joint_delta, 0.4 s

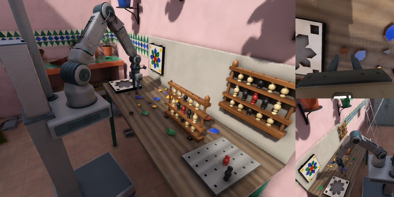R joints -26 39 -15 114 19 30 -5, 508 110 69, 0 0 -100, 5 -100 0, 39. Torso joints 557. Base. Camera -128 -800 564, 56 68 -48, 77 -64 1

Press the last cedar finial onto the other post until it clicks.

R517551524485511462488500 B500500500
